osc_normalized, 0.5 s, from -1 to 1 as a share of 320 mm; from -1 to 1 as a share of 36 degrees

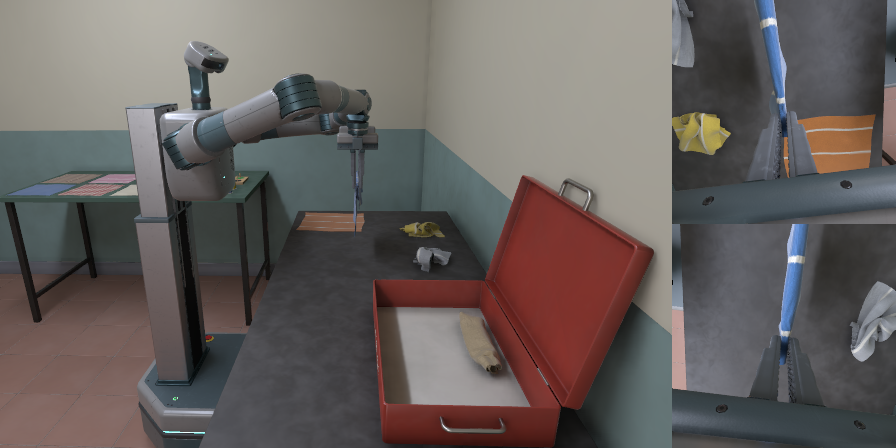R 586 -110 273, 0 1 -100, 100 -1 0, 10. L 587 101 271, 0 -2 -100, -100 1 0, 9. Base. Camera 574 -1590 625, -4 95 -31, 100 4 -1

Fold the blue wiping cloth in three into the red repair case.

[0.000, -0.001, 0.000, 0.000, 0.000, 0.000, 0.91, 0.000, -0.002, 0.000, 0.000, 0.000, 0.000, 0.92, -0.004, -0.290, -0.002]
